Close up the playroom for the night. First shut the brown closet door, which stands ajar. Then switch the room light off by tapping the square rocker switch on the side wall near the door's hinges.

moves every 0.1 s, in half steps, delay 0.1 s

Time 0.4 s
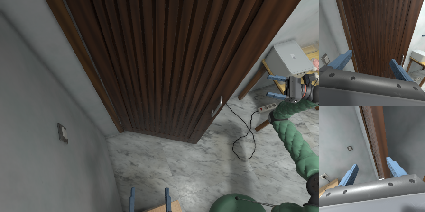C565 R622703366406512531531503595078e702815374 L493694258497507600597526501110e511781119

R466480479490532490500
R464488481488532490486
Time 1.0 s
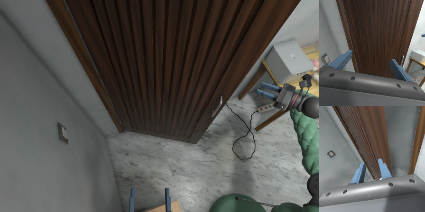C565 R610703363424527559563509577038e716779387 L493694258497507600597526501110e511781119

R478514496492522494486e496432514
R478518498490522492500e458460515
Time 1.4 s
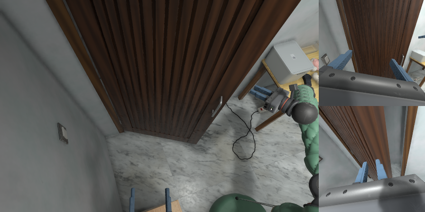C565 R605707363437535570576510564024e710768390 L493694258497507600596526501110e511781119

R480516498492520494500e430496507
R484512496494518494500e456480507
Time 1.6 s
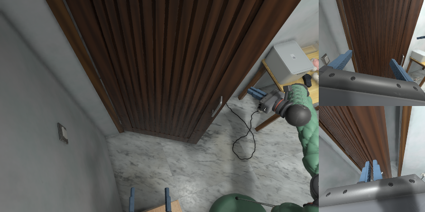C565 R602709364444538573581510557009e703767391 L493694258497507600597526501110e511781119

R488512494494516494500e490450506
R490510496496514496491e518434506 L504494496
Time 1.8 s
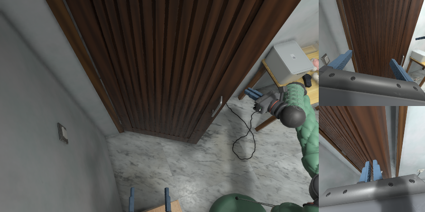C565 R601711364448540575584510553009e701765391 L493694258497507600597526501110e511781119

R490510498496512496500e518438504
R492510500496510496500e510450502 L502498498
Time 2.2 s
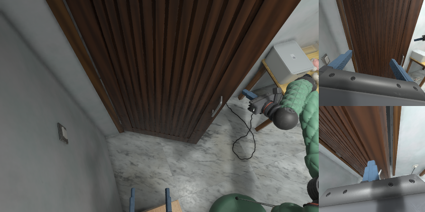C565 R599713364457544579589508544000e705752392 L493694258497507600596526501110e511781119

R490508498496508498500e502450500 Le500504506
R494510498496510498500e502454498
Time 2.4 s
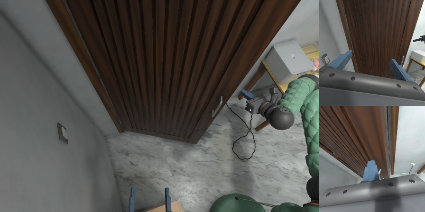C565 R597715365461546580591508540000e707743391 L493694258497507600597526501110e511781119

R492512500494510496500e498454498 L502496496
R490512500494510496500e494450496
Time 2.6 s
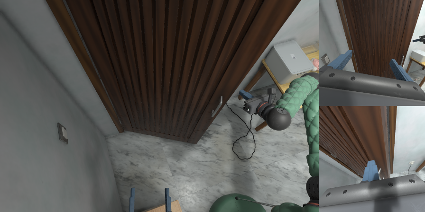C565 R597716365464547580593508537000e708741391 L493694258497507600596526501110e511781119

R488512500496510498500e494452496
R488514500496512498500e490452496
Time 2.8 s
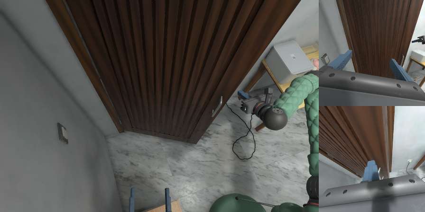C565 R595718365468550581594507532000e708733390 L493694258497507600597526501110e511781119

R490514500496512496500e486450494
R488516502496512494500e482450494
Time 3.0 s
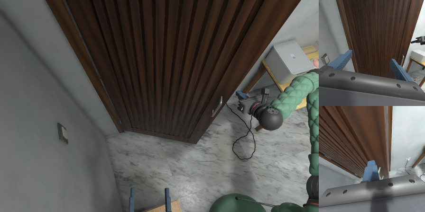C565 R594720366472551581595507529000e708730390 L493694258497507600597526501110e511781119

R482524506494516494500e474444492
R474536510492520494500e466436491
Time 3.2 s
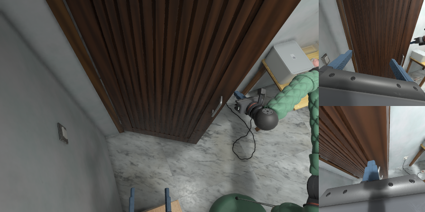C565 R592723367479553582597505522000e706722389 L493694258497507600596526501110e511781119

R470544516492522494500e458444491
R464552527492522494500e448460493
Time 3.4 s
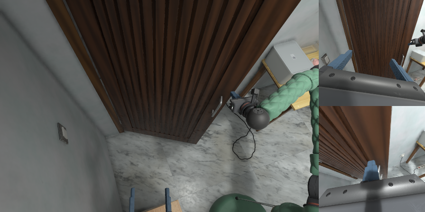C565 R588728369486556582599503514000e703715388 L493694258497507600597526501110e511781119

R465552535492520494500e448474495
R475536534494514496500e462478495
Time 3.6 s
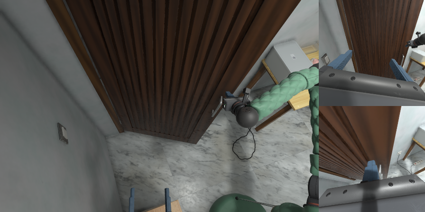C565 R585733372493558581600502508000e701714388 L493694258497507600597526501110e511781119

R486520526496508496500e476480494
R498506512498504498500e484488496
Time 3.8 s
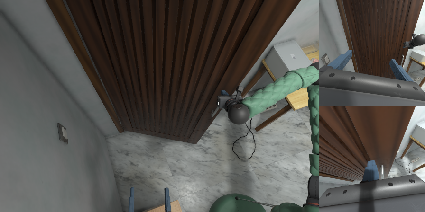C565 R582737376498560580600500503000e698711387 L493694258497507600597526501110e511781119

hold
L502496496
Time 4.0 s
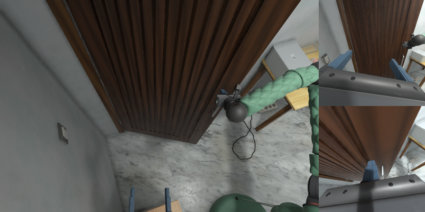C565 R582738377499561580600499502000e698710387 L493694258497507600596526501110e511781119

hold
hold
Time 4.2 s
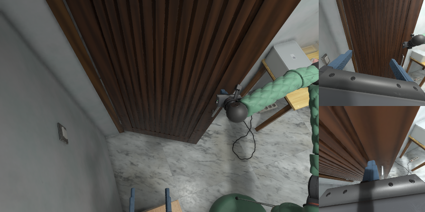C565 R582737377499560580600500502000e698710387 L493694258497507600596526501110e511781119

R500496496
R500494494
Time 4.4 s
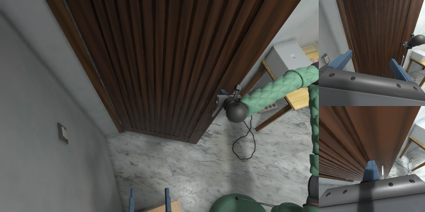C565 R582737377499561580600500502000e698710387 L493694258497507600597526501110e511781119

R502492494
hold
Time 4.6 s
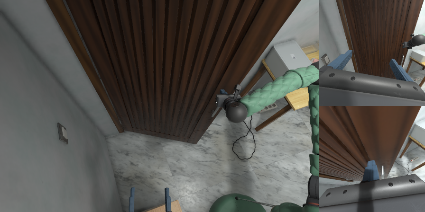C565 R582737377499561580600500502000e697710387 L493694258497507600597526501110e511781119

hold
hold
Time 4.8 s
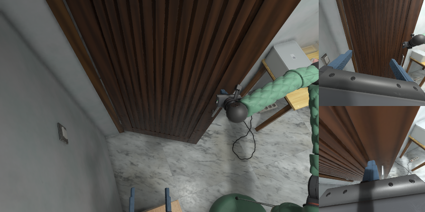C565 R582737377499560580600500502000e698710387 L493694258497507600597526501110e511781119

R504496510
R508496522
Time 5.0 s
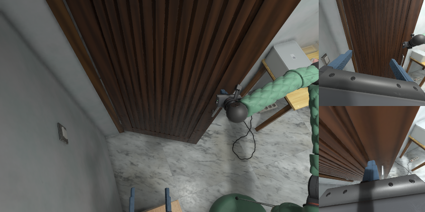C565 R582737378499560580600500502000e698710387 L493694258497507600597526501110e511781119

R510498530500498502500
R510498530500496502500
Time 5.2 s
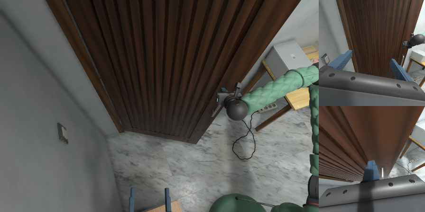C565 R583737381498561580600500503000e701712387 L493694258497507600597526501110e511781119

R508496532502496500500
R508494532502496500500
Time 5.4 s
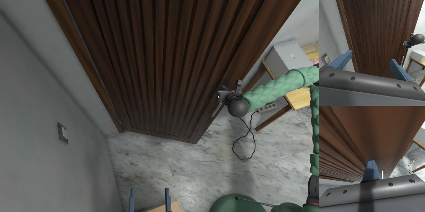C565 R584737384497560580600500504000e703714387 L493694258497507600596526501110e511781119

R509496540502494500500e518512502
R509496548502492500500e524514502
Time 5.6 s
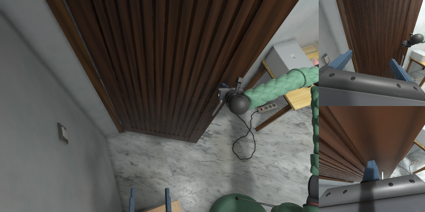C565 R585737389495560580600500506000e706716388 L493694258497507600597526501110e511781119

R511496558502490500500e530520502
R511496568502486500500e534528501
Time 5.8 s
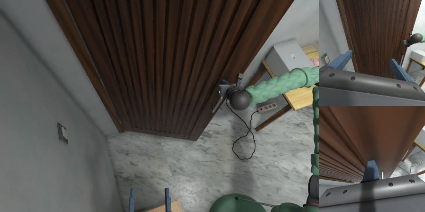C565 R585737393493560580600500509000e708717388 L493694258497507600597526501110e511781119

R509496580502484500500e538532501
R509496584502484502500e536530499
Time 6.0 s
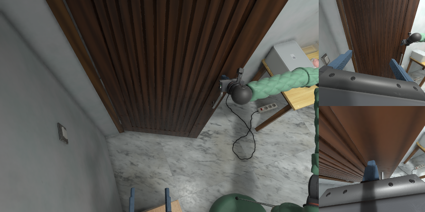C565 R586737401488559580599500515000e713720388 L493694258497507600597526501110e511781119

R507498584502484502500
R503496584502484500500
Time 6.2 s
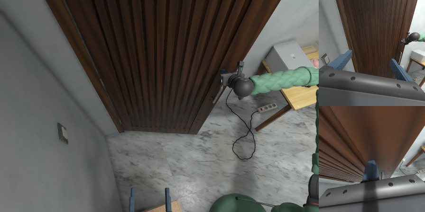C565 R587737412482559579598501522000e721726387 L493694258497507600597526501110e511781119

R501496582502484500500
R499496582504484500500
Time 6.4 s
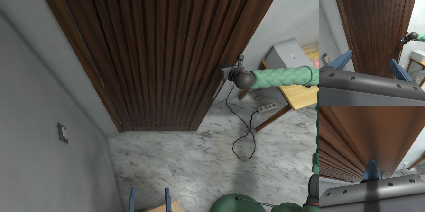C565 R587737421478559578596500528000e724728387 L493694258497507600596526501110e511781119

R497496584504488502500
R495496582502492502500e492500502
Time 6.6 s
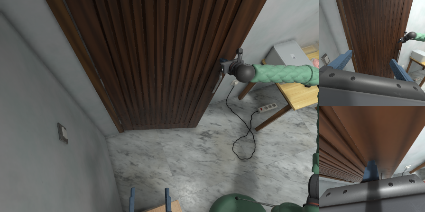C565 R587737431474557577595500532000e726731387 L493694258497507600596526501110e511781119

R493496580502494502500e486490502
R493494578
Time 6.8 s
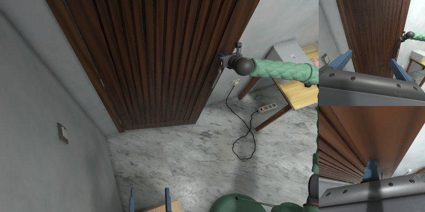C565 R586737440471557577594500535000e726730387 L493694258497507600597526501110e511781119

R491494572504496500500
R491496566
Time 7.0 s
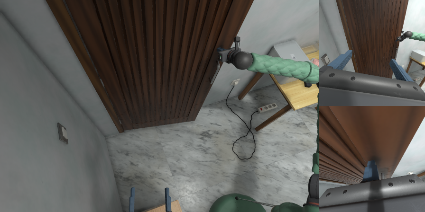C565 R585737448470556577593500536000e724730387 L493694258497507600597526501110e511781119

R491496556502498502500
R491494546502498502500
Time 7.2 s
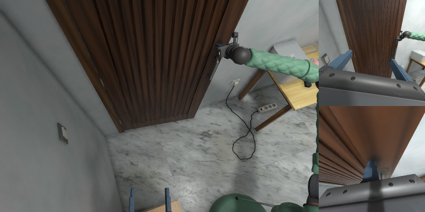C565 R584737455470556577593500536000e723730387 L493694258497507600597526501110e511781119

R491494540502496500500
R493494536
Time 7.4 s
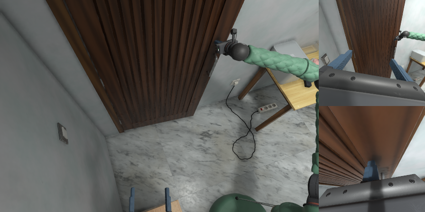C565 R582737460469556577593500538000e721729388 L493694258497507600596526501110e511781119

R494494530502498502500
R494494526e476484502
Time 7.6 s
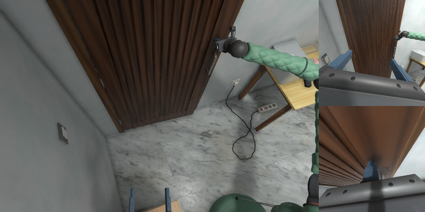C565 R582737464468555577592500538000e720729388 L493694258497507600597526501110e511781119

R494496522
R494494520502498500500
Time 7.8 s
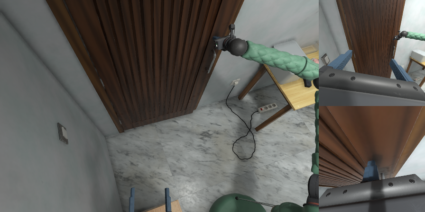C565 R581737466468555577592501539000e720728388 L493694258497507600596526501110e511781119

R496496516
R496496514
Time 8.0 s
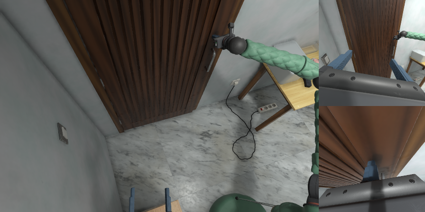C565 R580737469467554577592500539000e718727388 L493694258497507600597526501110e511781119

R498496508
R500494500
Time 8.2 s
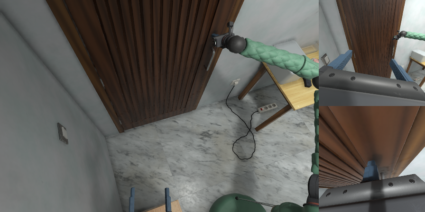C565 R580737470467555577592500539000e718727388 L493694258497507600597526501110e511781119

hold
hold
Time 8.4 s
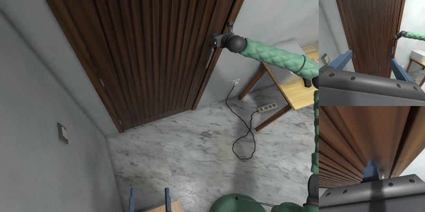C565 R580737470467554577592500539000e718727388 L493694258497507600597526501110e511781119

hold
R502496496
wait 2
R502494496
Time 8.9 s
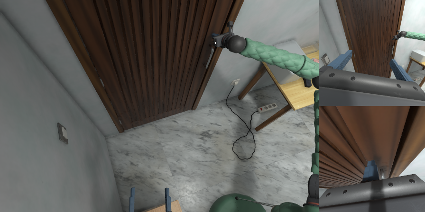C565 R580737470467554577592500539000e718727388 L493694258497507600597526501110e511781119

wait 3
R508496478 L486506514500496498489
R515496458500500500533 L469516534500490496471
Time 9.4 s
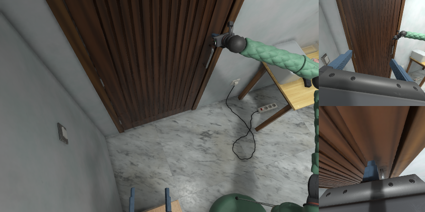C565 R580737470467554577592500539000e719727388 L493694258497507600597526501110e511781119

R521496442 L453526555500482494500
R523496432500500500540 L441532567498476494471
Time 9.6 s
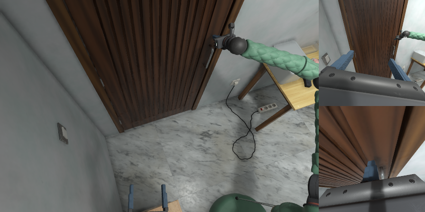C565 R582737465467554577592500539000e722729388 L488696263493508599597524505082e510782123

R527496422500500500540 L435536571498470492500
R529496420500500500540 L433536567498466488484
